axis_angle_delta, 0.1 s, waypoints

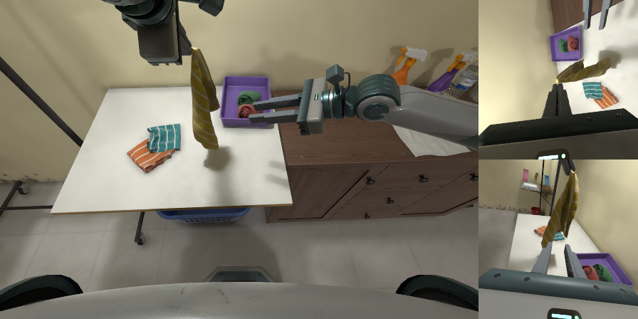R 530 -45 1061, 29 86 -42, 95 -28 10, 32. L 560 112 1213, 69 0 -72, -72 -3 -69, 2. Base. Head 0 56. Camera 126 -1 1445, 56 0 -83, 0 -100 0

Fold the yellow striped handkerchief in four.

right position: 1.4 5.5 -0.4; rotation: 0.39 -0.34 -0.86 16.2; gripper: 2.4
left position: 0.0 0.0 -0.1; gripper: 0.3
base: 0.0 0.0 0.0
head: 0.1 -0.2
